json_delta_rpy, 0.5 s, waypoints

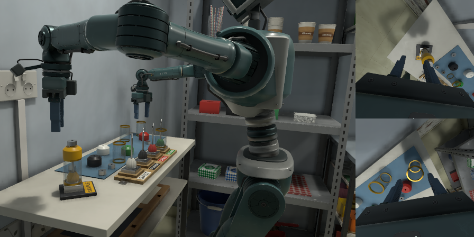R 573 -372 111, -1 1 -100, -33 -95 0, 66. L 469 386 212, 0 0 -100, 51 -86 0, 47. Base. Camera -21 978 369, 28 -94 -18, -96 -29 5

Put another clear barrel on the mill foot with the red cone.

{"right": {"position": {"x": 4.6, "y": -3.4, "z": -50.0}, "rotation": {"roll": -0.3, "pitch": -0.3, "yaw": -0.1}}, "left": {"position": {"x": -0.2, "y": 0.1, "z": 0.0}}, "base": {"forward": -0.1, "left": 0.0, "turn_left": 0.0}}
